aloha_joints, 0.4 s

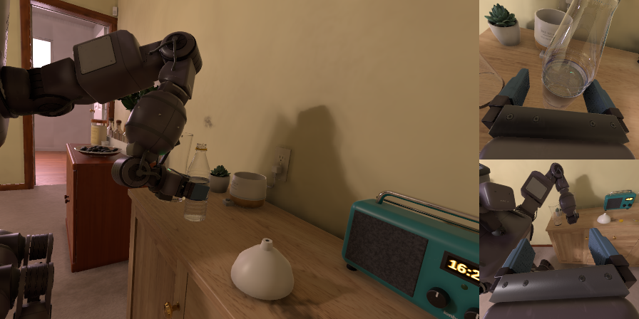R joints 70 41 13 135 -62 71 -6, 481 -117 404, -17 98 -7, 98 17 -1, 94. L joints -24 130 7 131 52 -102 -12, 449 559 92, -4 95 -29, 100 4 -1, 94. Torso joints 114. Camera 1037 247 297, -77 61 -17, 60 79 12
[-0.425, 2.268, 0.120, 2.279, 0.912, -1.780, -0.218, 1.00, 1.219, 0.715, 0.218, 2.348, -1.081, 1.243, -0.108, 1.00, 0.114]

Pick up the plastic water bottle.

[-0.415, 2.246, 0.088, 2.257, 0.881, -1.751, -0.240, 1.00, 1.219, 0.714, 0.218, 2.348, -1.081, 1.243, -0.107, 1.00, 0.114]
